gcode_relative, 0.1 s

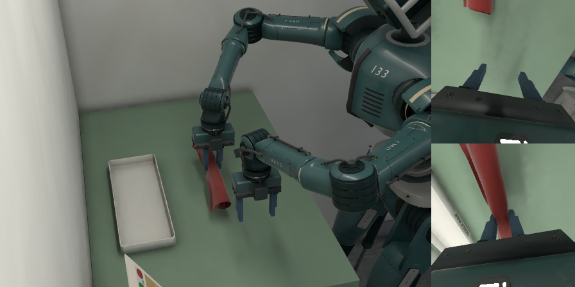R 491 -136 73, 5 -1 -100, -100 0 -5, 25. L 432 117 94, -1 -1 -100, -100 0 1, 70. Base. Camera 743 1243 1099, -16 -81 -56, -98 21 -3

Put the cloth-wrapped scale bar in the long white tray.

T1 G91 G1 X22.6 Y2.7 Z0.4 A0.2 B-2.8 C0.2 S15.4
